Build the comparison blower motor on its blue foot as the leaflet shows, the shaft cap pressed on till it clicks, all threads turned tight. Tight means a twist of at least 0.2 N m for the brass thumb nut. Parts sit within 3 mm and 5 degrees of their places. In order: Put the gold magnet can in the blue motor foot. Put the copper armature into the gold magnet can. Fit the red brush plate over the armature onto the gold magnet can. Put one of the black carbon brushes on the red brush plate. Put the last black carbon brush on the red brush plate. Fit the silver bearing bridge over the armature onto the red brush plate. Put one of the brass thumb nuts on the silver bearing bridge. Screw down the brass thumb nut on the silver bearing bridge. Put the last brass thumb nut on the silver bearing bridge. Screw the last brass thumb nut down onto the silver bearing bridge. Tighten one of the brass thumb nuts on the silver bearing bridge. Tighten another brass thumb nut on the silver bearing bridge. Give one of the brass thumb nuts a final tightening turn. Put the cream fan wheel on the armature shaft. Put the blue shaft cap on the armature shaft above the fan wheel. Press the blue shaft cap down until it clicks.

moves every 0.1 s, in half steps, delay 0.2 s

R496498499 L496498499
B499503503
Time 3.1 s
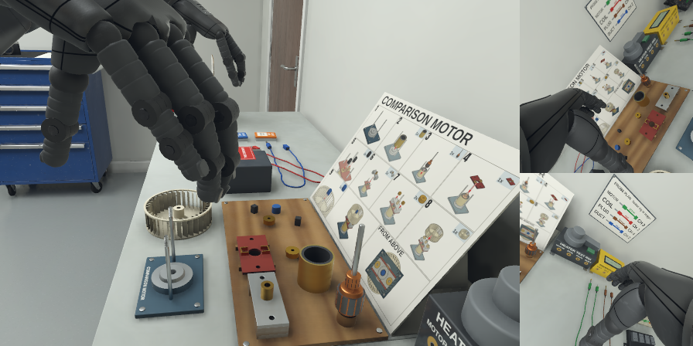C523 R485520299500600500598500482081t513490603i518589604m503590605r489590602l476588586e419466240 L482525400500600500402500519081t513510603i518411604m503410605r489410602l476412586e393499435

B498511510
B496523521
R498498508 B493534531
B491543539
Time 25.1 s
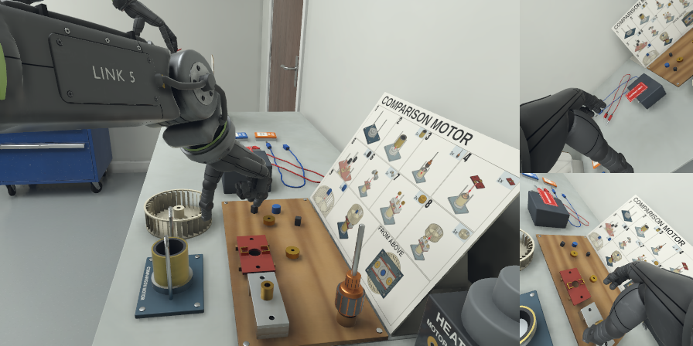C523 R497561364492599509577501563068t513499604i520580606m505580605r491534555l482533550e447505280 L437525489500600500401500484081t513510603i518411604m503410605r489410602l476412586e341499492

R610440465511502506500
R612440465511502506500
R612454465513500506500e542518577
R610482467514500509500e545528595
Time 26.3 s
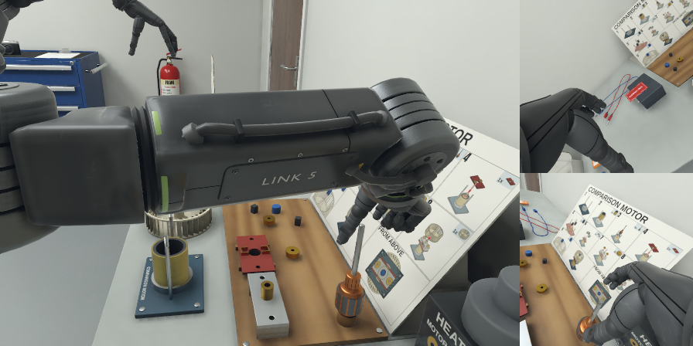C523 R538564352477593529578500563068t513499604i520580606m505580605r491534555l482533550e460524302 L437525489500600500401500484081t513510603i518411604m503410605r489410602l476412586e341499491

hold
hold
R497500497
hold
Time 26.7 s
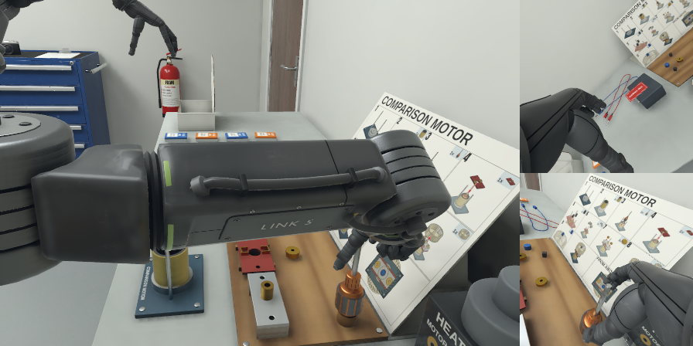C523 R538572352475592530578500563068t513499604i520580606m505580605r491534555l482533550e460528304 L437525489500600500401500484081t513510603i518411604m503410605r489410602l476412586e341499491

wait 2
R496518499t500507500i500496499m500495500
R494536500t500512500i500491499m500489500
R494550500t500513500i500490500m500488500
R496550499t500512500i500488500m500488500
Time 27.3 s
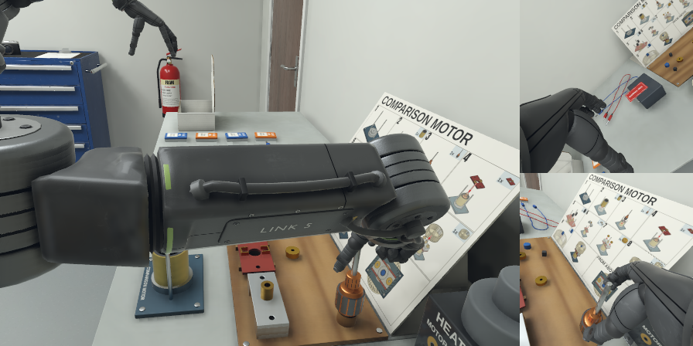C523 R538573352475592530578500563062t513502604i520577605m505577605r492534555l482533550e460529304 L437525489500600500401500484081t513510603i518411604m503410605r489410602l476412586e341499491

R496542499t500503500i500497500m500499500
R496532499t500510499i500494500m500496499r500500498l500500499
Rt500501500m500497500r501500500l501500500
R496508499t500505499m500495499r500500499
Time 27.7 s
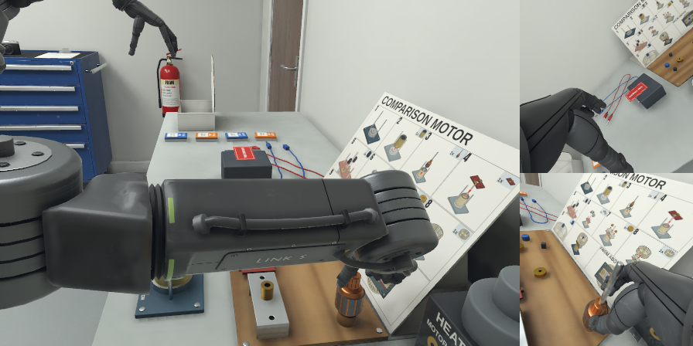C523 R538581352475592530578500563040t513514604i520567605m505567605r492534555l482533550e460533305 L437525489500600500401500484081t513510603i518411604m503410605r489410602l476412586e341499491

Rt501513497i500492498m500491498r500500498l500500498
Rt500499500i500499500m500499500r500500501l500500501
Rr500500501l500500501
hold
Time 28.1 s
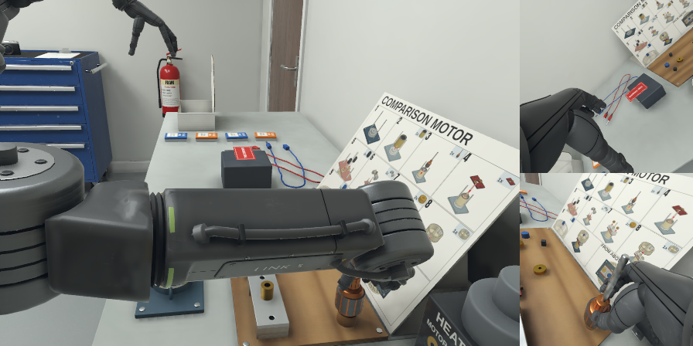C523 R538583352475592530578500563024t513523603i520560605m505559604r492534554l482533549e460535305 L437525489500600500401500484081t513510603i518411604m503410605r489410602l476412586e341499491

hold
hold
hold
hold
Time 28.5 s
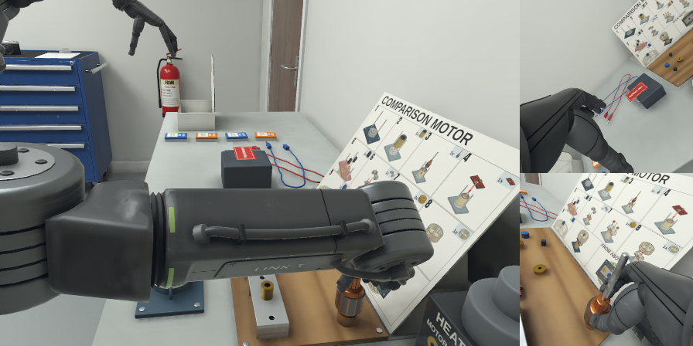C523 R538583352475592530578500563033t513517604i520562605m505562605r492534555l482533550e460535305 L437525489500600500401500484081t513510603i518411604m503410605r489410602l476412586e341499491

hold
hold
hold
Rt500504500i500495500m500496500
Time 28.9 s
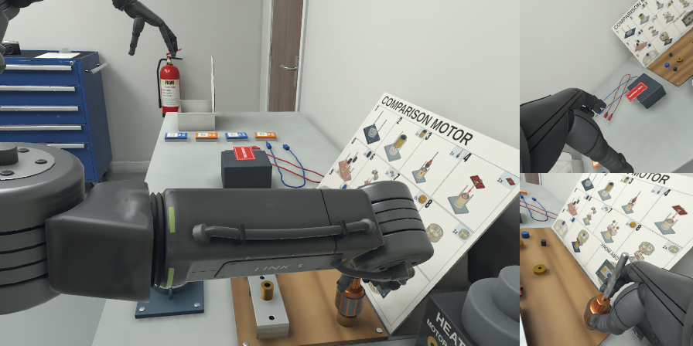C523 R538583352475592530578500563033t513517604i520562605m505562605r492534555l482533550e460535305 L437525489500600500401500484081t513510603i518411604m503410605r489410602l476412586e341499491

hold
Rt500504500i500495500m500495500
Rt500503500i500495500m500495500
Rt500503500i500495500m500496500
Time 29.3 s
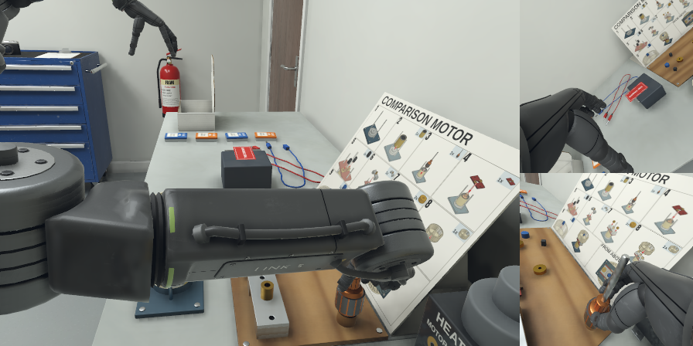C523 R538583352475592530578500563026t513520604i520558605m505559605r492534555l482533550e460535305 L437525489500600500401500484081t513510603i518411604m503410605r489410602l476412586e341499491

Rt500503500i500495500m500495500
Rt500503500i500494500m500495500
Rt500503500i500494500m500495500
Rt500499500i500494500m500501500
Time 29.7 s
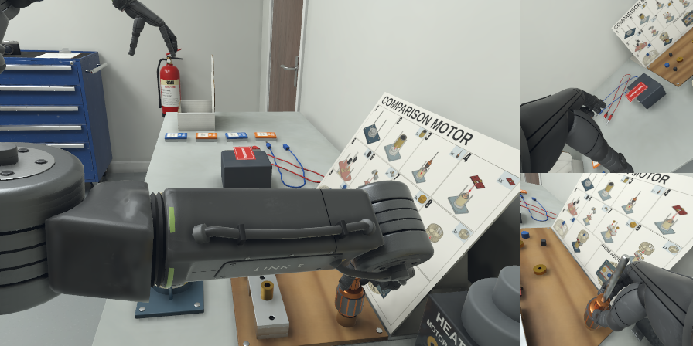C523 R538583352475592530578500563018t513523604i520552606m505553605r492534555l482533550e460535305 L437525489500600500401500484081t513510603i518411604m503410605r489410602l476412586e341499491

Rt500507498i500497498m500497498l500500499
Rt501517495i499494497m500493497r500500498l500500498
Rt503525491i498490495m500489495
Rr500500497l501500498
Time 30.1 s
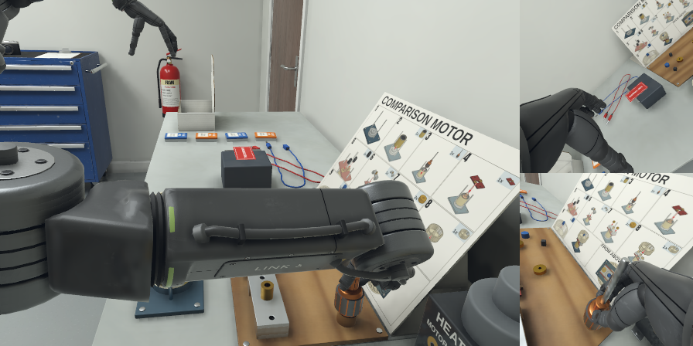C523 R538583352475592530578500563016t513522604i520549606m505552605r492534555l482533550e460535305 L437525489500600500401500484081t513510603i518411604m503410605r489410602l476412586e341499491

Ri498488496m499488495l501500498
R497492497r500500498e503490505
R497474497r500500498l500500498
R496456499
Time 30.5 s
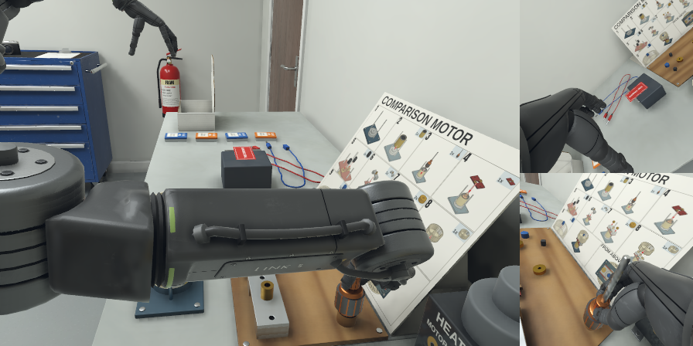C523 R538583352476592530578500563013t513525604i521549605m505552605r492534552l483533547e460535305 L437525489500600500401500484081t513510603i518411604m503410605r489410602l476412586e341499491

R494438500r500500498l500500498
R480432502
R453438510r500500498l500501498
R423448517
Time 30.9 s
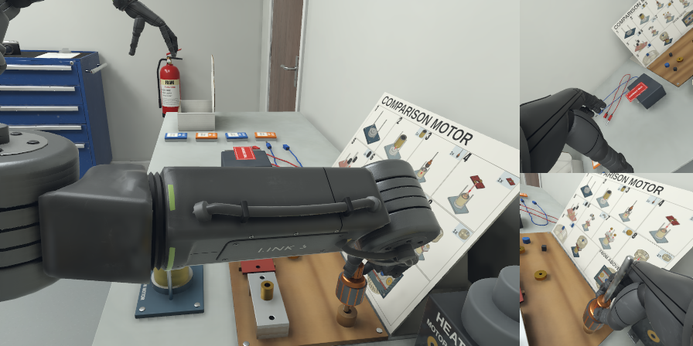C523 R538577352475592530578500563012t512525604i521548605m505551605r492534550l482533545e460531304 L437525489500600500401500484081t513510603i518411604m503410605r489410602l476412586e341499491

R400460524502502501500e460452403
R388464527t504521492i496489495r500501499l500501499
R383468529
R383468529
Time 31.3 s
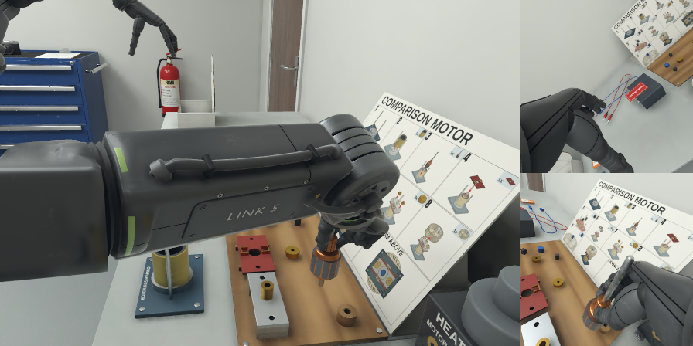C523 R526569356476592530578500562012t512525604i521549605m505551605r492534548l482534544e456524291 L437525489500600500401500484081t513510603i518411604m503410605r489410602l476412586e341499491

R385468530
R387468530m500490495r499501499
R387468530e469460467
R385468530
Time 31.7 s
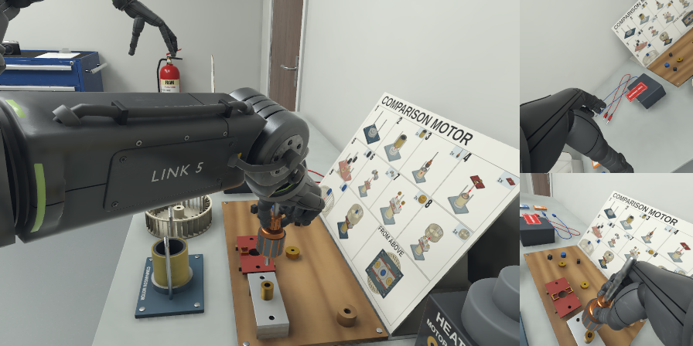C523 R507564361476592531579500562012t514525604i519549605m504550605r492534548l482535543e449517279 L437525489500600500401500484081t513510603i518411604m503410605r489410602l476412586e341499491

R385468530500500500500
R385468530
R387468530
R395478526e484470492
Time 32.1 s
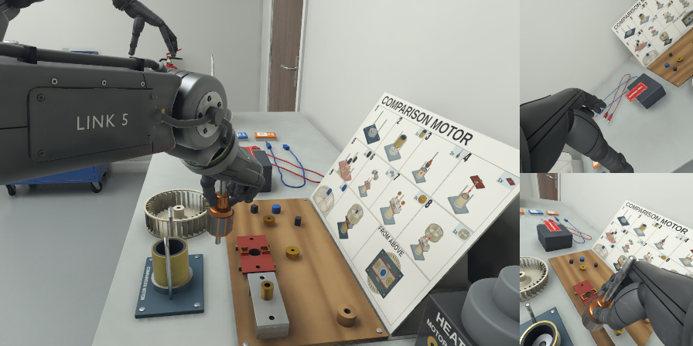C523 R489559366476592531579500561012t514525604i519549605m504550605r491535547l482535543e444511274 L437525489500600500401500484081t513510603i518411604m503410605r489410602l476412586e341499492

R415504521t501521492r500501500
R441530514
R466548508499500502500
R484548503
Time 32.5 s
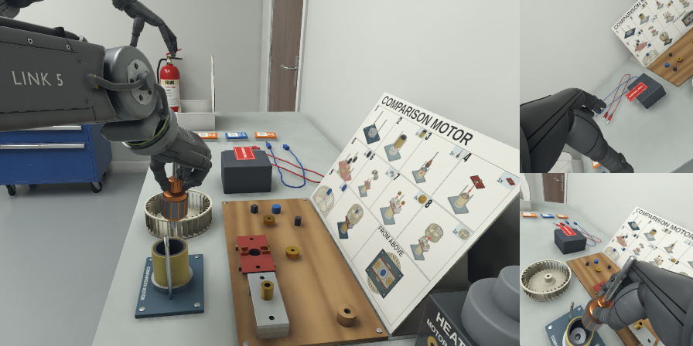C523 R474557370477592531579500561012t514525604i519549605m504550605r491535547l482535543e441506271 L437525489500600500401500484081t513510603i518411604m503410605r489410602l476412586e341499492

R494532500
hold
hold
hold
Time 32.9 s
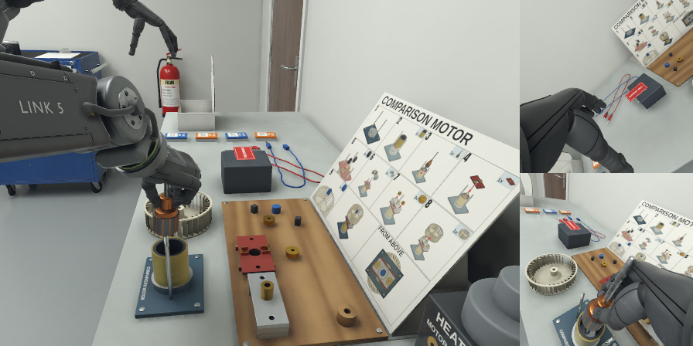C523 R470565371476592530579500561012t513525604i519549605m504550605r491536547l482535543e442508272 L437525489500600500401500484081t513510603i518411604m503410605r489410602l476412586e341499492

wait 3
R499498497
R501498498
Rt500521492
hold
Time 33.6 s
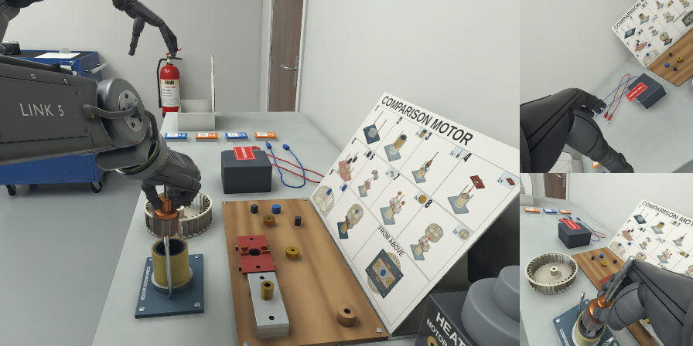C523 R470565371476592530579500561012t513525604i519549605m504550605r491536547l482535543e442509272 L437525489500600500401500484081t513510603i518411604m503410605r489410602l476412586e341499492

hold
R496504501498500493500
R493512502496500486500
R493520502496500486500
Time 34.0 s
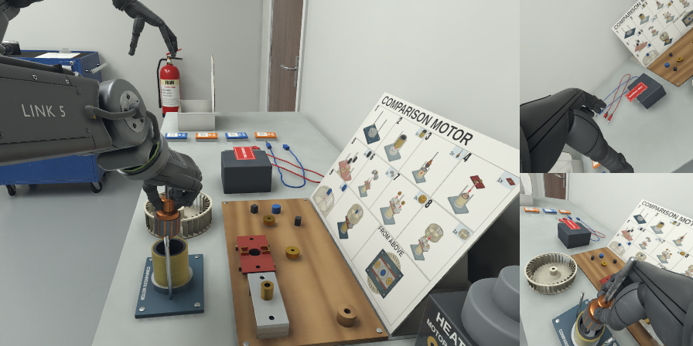C523 R471565371476592530579500561012t512525604i519549605m504550605r491536547l482535543e442509272 L437525489500600500401500484081t513510603i518411604m503410605r489410602l476412586e341499492

R496524501
R496524501499500496500e508508509
R498524499
R498524499
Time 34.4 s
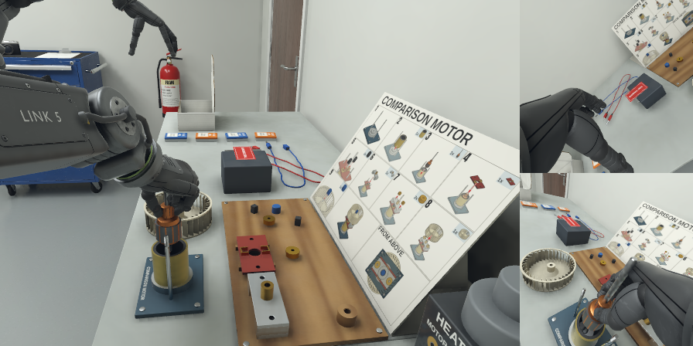C523 R470569372482594529579496561012t512525604i519549605m504550605r491536547l482535543e443510273 L437525489500600500401500484081t513510603i518411604m503410605r489410602l476412586e341499492

R499524497
R497518497
hold
hold
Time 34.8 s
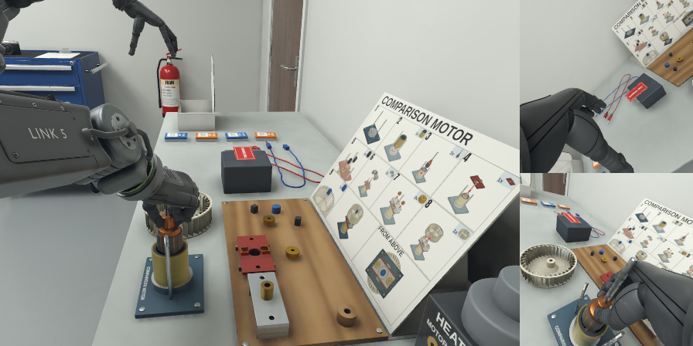C523 R470573372482594529579496561012t512525604i519549605m504550605r491536547l482535543e444512274 L437525489500600500401500484081t513510603i518411604m503410605r489410602l476412586e341499492

hold
hold
R498510499
R498520499499500497500
R498526499
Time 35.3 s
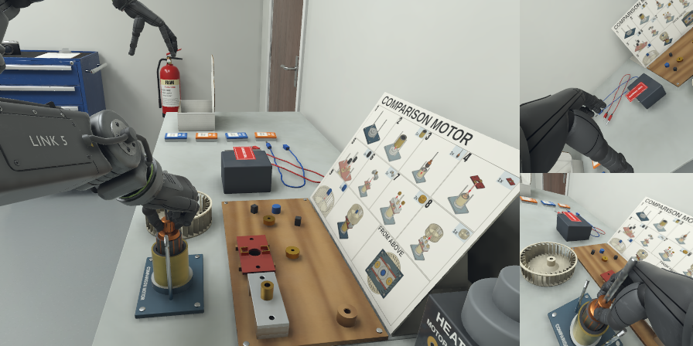C523 R470574372483594529579496561012t512525604i519549605m504550605r491536547l482535543e444513274 L437525489500600500401500484081t513510603i518411604m503410605r489410602l476412586e341499492

R498524499
R496526499m500489494
R497528497
R497522497
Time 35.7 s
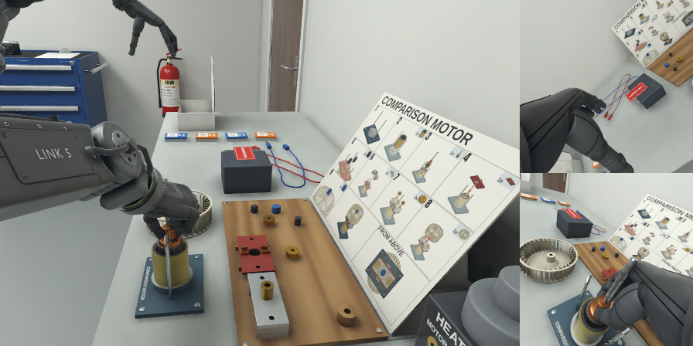C523 R470578372483595528579496561012t512525604i519549605m504550605r491536547l482535543e445515274 L437525489500600500401500484081t513510603i518411604m503410605r489410602l476412586e341499492

hold
hold
hold
R498500499t501516495i499491497m501491496
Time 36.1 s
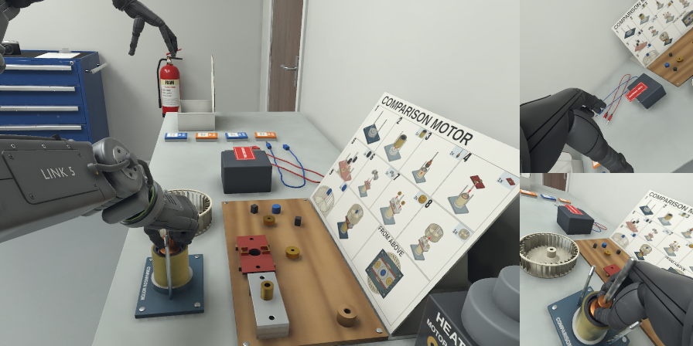C523 R470582372483595528579496561012t512525604i519549605m504550604r491536547l482535543e446518274 L437525489500600500401500484081t513510603i518411604m503410605r489410602l476412586e341499492

Rt500505499i500497499m500497499
Rt500499500i500501500m500501500
Rt500499500
Rt500499500i499502500m500502500
Rt500498500i499502500m500502500
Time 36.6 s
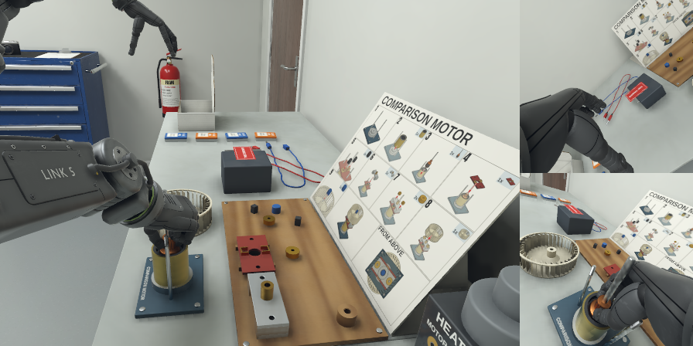C523 R470582372483595528579496561014t512524604i520550605m504551605r491536547l482535543e446518274 L437525489500600500401500484081t513510603i518411604m503410605r489410602l476412586e341499492

Rt500495500i500508500m500506500r500499501l500500501
Rt500489500i500514500m500512500r500499504l500499503
Rt500485500i501517500m501516500r500499503
Rt501481500i501518500m501523500r500499506l501499504
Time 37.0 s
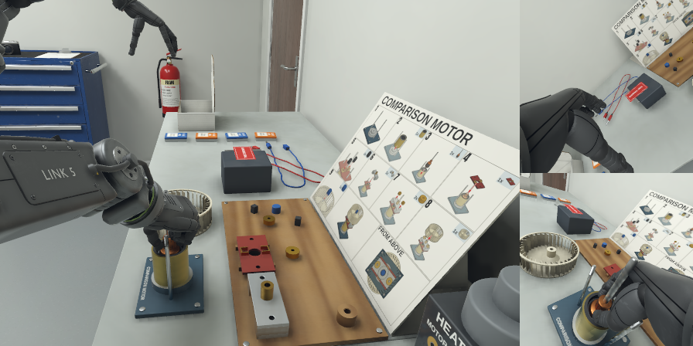C523 R470583372483595528579496561020t512521604i519553605m504554605r491536547l482535543e446518274 L437525489500600500401500484081t513510603i518411604m503410605r489410602l476412586e341499492

Rt501478500i501514500m501524500r500499504l501499503
Rt500488500m501514500r500499504l501499503
Rt500498500m500502500r500500502
Rm500496500l500500502
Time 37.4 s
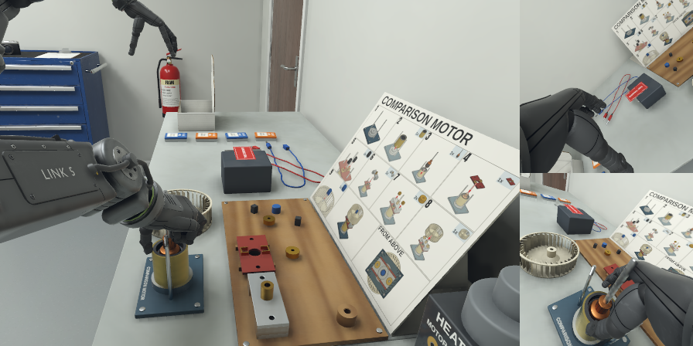C523 R470583372483595528579496561061t513502604i520574606m505577605r492534553l482533548e446518274 L437525489500600500401500484081t513510603i518411604m503410605r489410602l476412586e341499492

Rt500503500m500495500l500500501
hold
R499494497t500501500
R499476497e497480501
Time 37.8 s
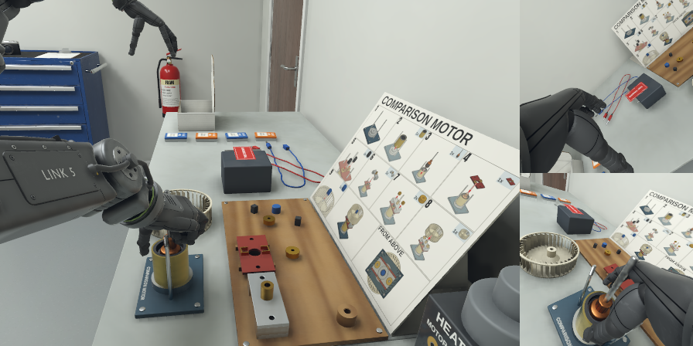C523 R470583372483595528579496561066t513500604i520578606m505579605r492534555l482533550e446518274 L437525489500600500401500484081t513510603i518411604m503410605r489410602l476412586e341499492

R499452497e492464498
R498424499500506500500e487452494
R498404499502512501500e482446492
R498388499501518503500
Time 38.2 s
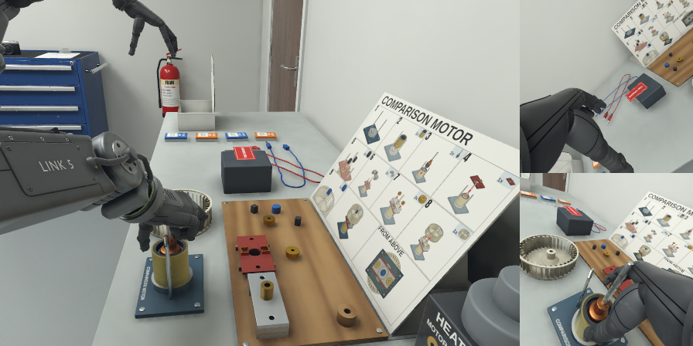C523 R470579372484595528579496561064t513501604i520578606m505578605r492534555l482533550e445516274 L437525489500600500401500484081t513510603i518411604m503410605r489410602l476412586e341499492

R504384501501522503500
R526400511499528504500
R551428523499534504500
R575476535501534504500e533474559
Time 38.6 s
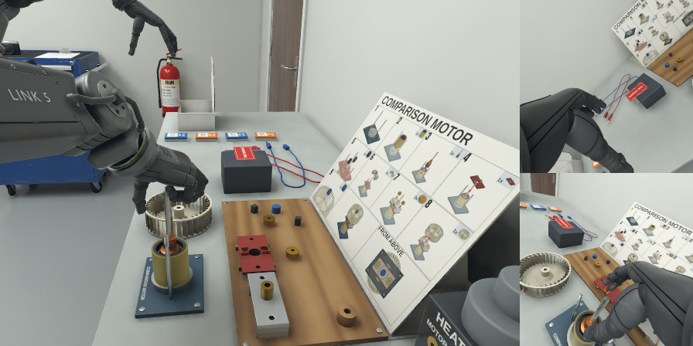C523 R470565372485594530583496555064t513501604i520578606m505578605r492534555l482533550e442507273 L437525489500600500401500484081t513510603i518411604m503410605r489410602l476412586e341499492

R588522539501530504500e545496569
R594554541501528504500
R594570541501526503500
R588580539502524501500
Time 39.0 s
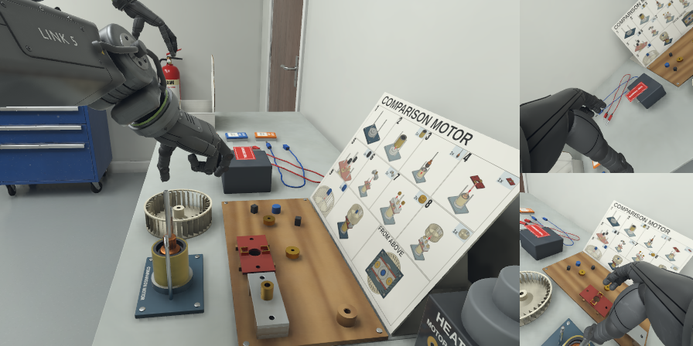C523 R481556377488594532593499538064t513501604i520578606m505578605r492534555l482533550e446501281 L437525489500600500401500484081t513510603i518411604m503410605r489410602l476412586e341499492

R581588535502524501500
R567596528502524501500e538554565
R550600521500524500500
R530590512500520500500
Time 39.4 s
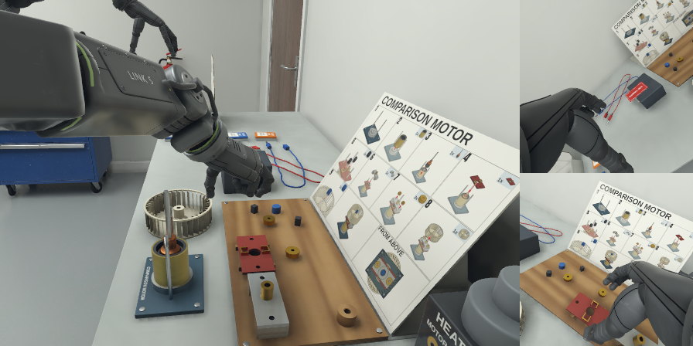C523 R496568384491594534597501524064t513501604i520578606m505578605r492534555l482533550e454508293 L437525489500600500401500484081t513510603i518411604m503410605r489410602l476412586e341499492

R513574504500516500500
R503546499
hold
hold
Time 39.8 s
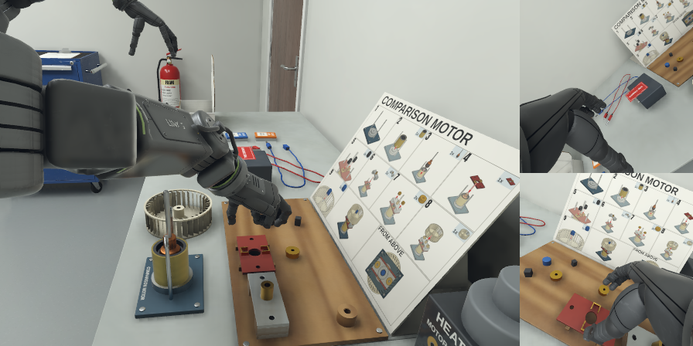C523 R503582387494594535599502513064t513501604i520578606m505578605r492534555l482533550e459516301 L437525489500600500401500484081t513510603i518411604m503410605r489410602l476412586e341499491

hold
hold
Rm498507500r500496503l502497503
Rm498517499r500499508l501500507
Rm499521496r499503511l499502510
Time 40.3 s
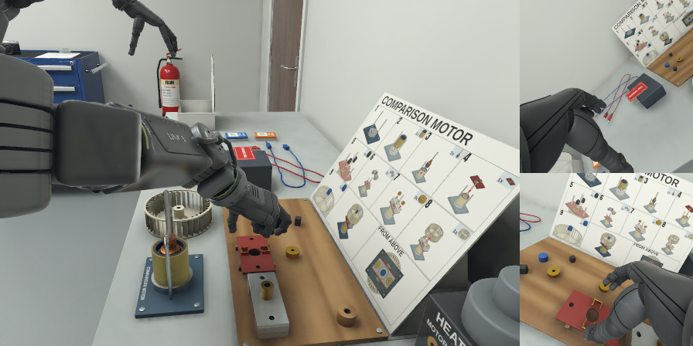C523 R503585387495594535599502511064t513501604i520578606m505578605r492534555l482533550e459518301 L437525489500600500401500484081t513510603i518411604m503410605r489410602l476412586e341499491

Rm500521494r499504512l498503510
Rm500521492r499506512l498504510
Rm500516493r499507511l499506510
Rm500513494r500509511l500507509
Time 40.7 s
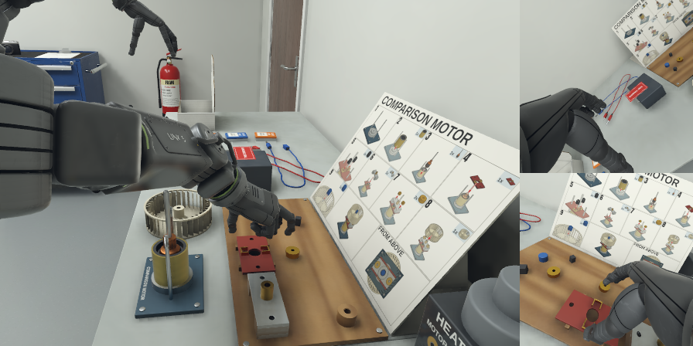C523 R503585387495594535599502511075t513501604i520578606m504599602r491535566l482533560e459518301 L437525489500600500401500484081t513510603i518411604m503410605r489410602l476412586e341499492

Rm500509495r499510510l500509509
Rm500508496r500512509l500510508
Rm500507496r499513508l499511507
Rm500506496r499514507l498512506
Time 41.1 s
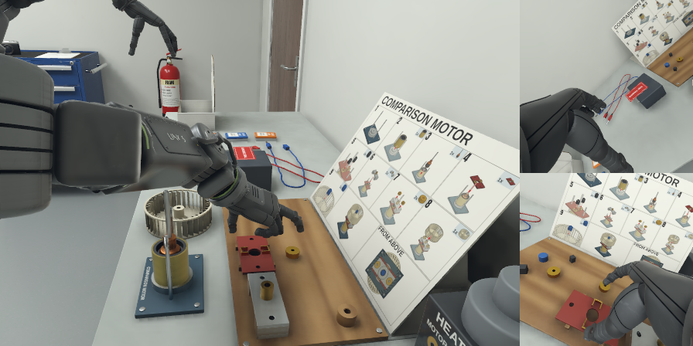C523 R503585387495594535599502511081t513501604i520578606m504618594r490544581l481540572e459518301 L437525489500600500401500484081t513510603i518411604m503410605r489410602l476412586e341499492

Rm500506495r499515506l498513505
Rr499516504l498514503
Rm500503497r499517503l497514502
Rr499518501l497515500
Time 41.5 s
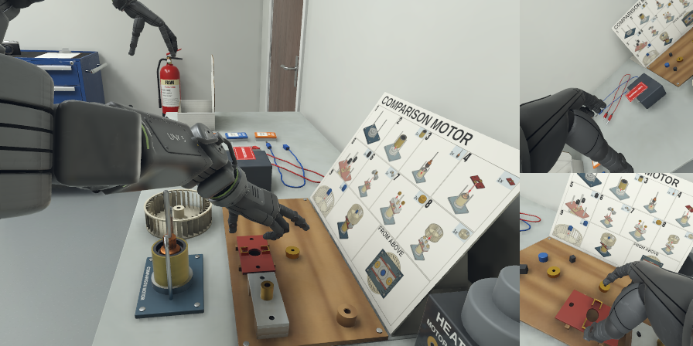C523 R503585387495594535599502511081t513501604i520578606m504626588r489561591l479555581e459518301 L437525489500600500401500484081t513510603i518411604m503410605r489410602l476412586e341499492

Rr499518499l497515499
Rr499516498l497515497
Rr499512499l497512498
Rr500509500l498509498
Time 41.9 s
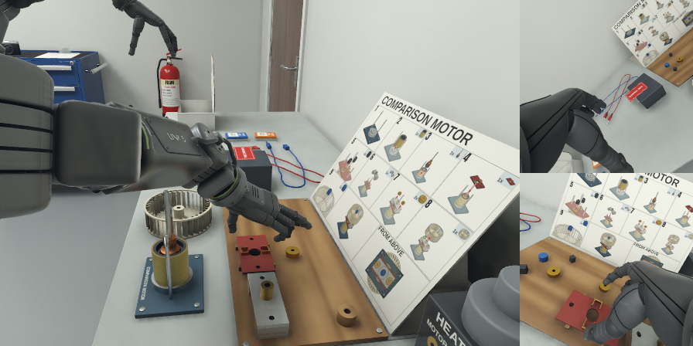C523 R503585387495594535599502511081t513501604i520578606m504629586r488583593l475573582e459518301 L437525489500600500401500484081t513510603i518411604m503410605r489410602l476412586e341499492

Rr500507500l498506499
Rr500507500l499506499
Rr499507499l499505499
Rr499507499l499505499
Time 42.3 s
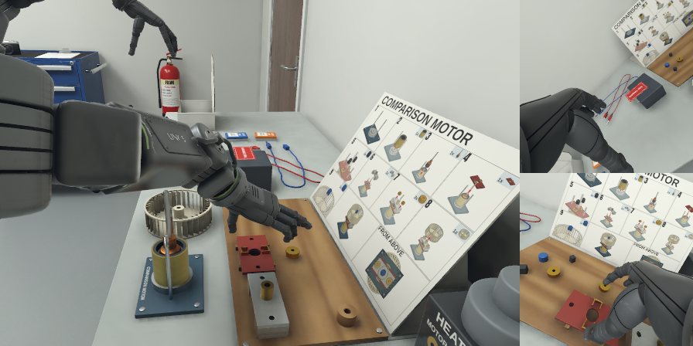C523 R503585387495594535599502511081t513501604i520578606m504629586r487596592l473586580e459518301 L437525489500600500401500484081t513510603i518411604m503410605r489410602l476412586e341499492

Rr499507498l499505498
Rr500506498l499505498
Rr500506498l499505498
Rr500506497l499505497
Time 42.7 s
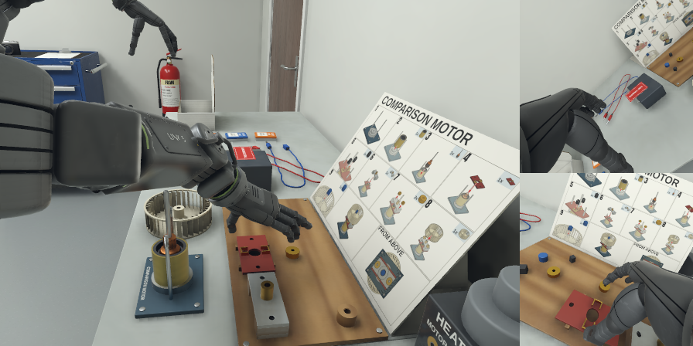C523 R503585387495594535599502511081t513501604i520578606m504629586r486606591l471593578e459518301 L437525489500600500401500484081t513510603i518411604m503410605r489410602l476412586e341499492

Rr499506497l498505497
Rr499506497l498505496
R499510497r500502499l499502498
R499528497r500503498l499502498
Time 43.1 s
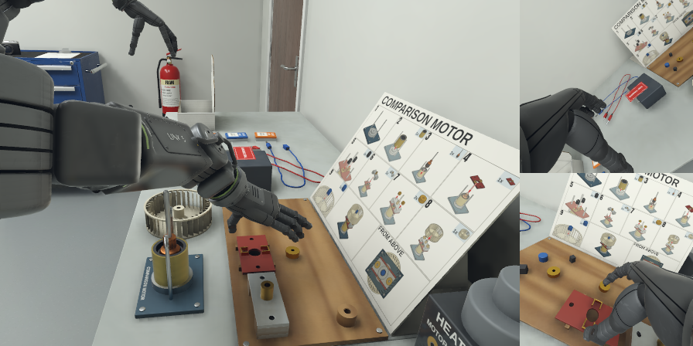C523 R503585387495594535599502511081t513501604i520578606m504629586r486614588l469600575e459518301 L437525489500600500401500484081t513510603i518411604m503410605r489410602l476412586e341499492

R499544497r500503497
R499550497l500501499e504528508
R499548497r500503497l500501499e504526512
R499538497
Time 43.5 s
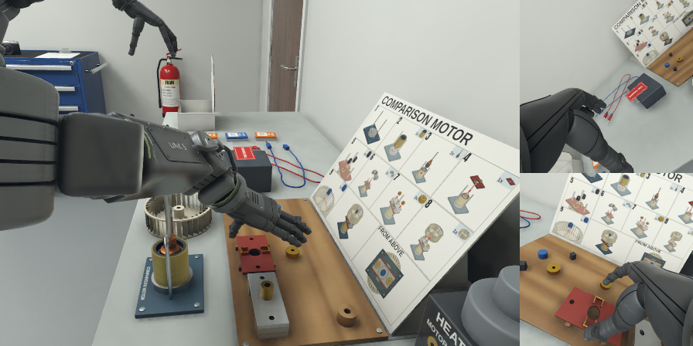C523 R503589387495594535599502511081t513501604i520578606m504629586r486618585l468604571e459521301 L437525489500600500401500484081t513510603i518411604m503410605r489410602l476412586e341499492

R499526497
R499512497l500501499
hold
hold
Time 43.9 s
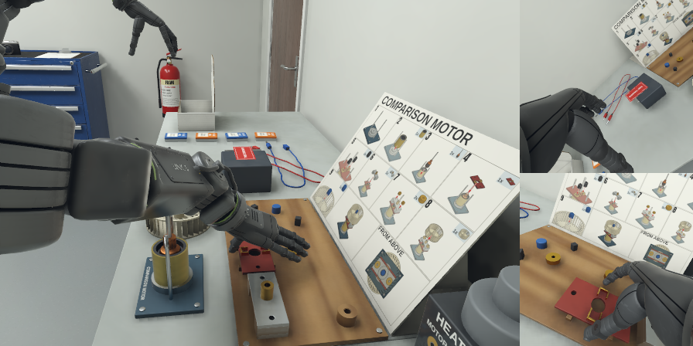C523 R503596387495594535599502511081t513501604i520578606m504629586r485621582l467605570e460524303 L437525489500600500401500484081t513510603i518411604m503410605r489410602l476412586e341499491

hold
Rt508488498i498491500
Rt509492500
Rt507497500i499491500
Rt497499500i500493500
